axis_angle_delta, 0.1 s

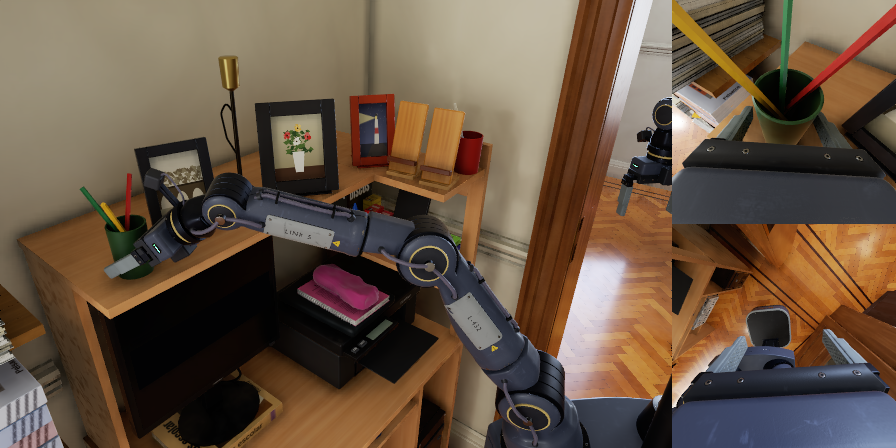R 420 -200 505, 0 0 -100, 0 -100 0, 110. L 202 883 580, 24 82 -53, 96 -28 0, 88. Camera -558 597 1034, 88 -7 -48, -9 -100 -1

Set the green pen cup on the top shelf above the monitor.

right position: 0.0 0.0 0.0; rotation: 0.70 -0.72 0.00 0.1
left position: 0.0 0.0 0.0; rotation: 0.89 0.46 0.01 0.2; gripper: 9.0
